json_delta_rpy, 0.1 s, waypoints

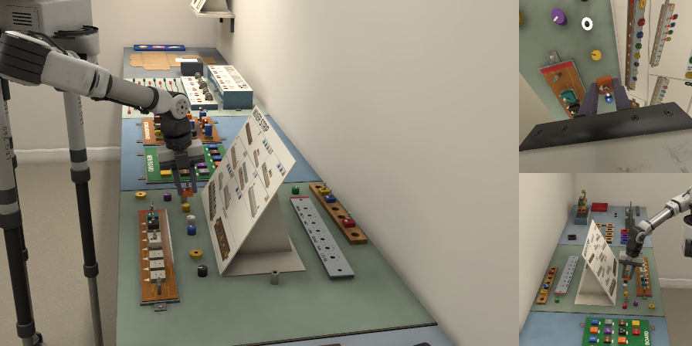R 559 -21 86, 13 8 -99, 86 49 15, 27. Base. Camera 1088 -1189 670, -26 89 -39, 95 30 4

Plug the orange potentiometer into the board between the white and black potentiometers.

{"arm": {"position": {"x": -7.8, "y": -60.6, "z": 1.0}, "rotation": {"roll": -0.6, "pitch": 0.1, "yaw": 0.3}, "grip": 0.00}, "base": {"forward": -0.1, "left": 0.3, "turn_left": 0.0}}
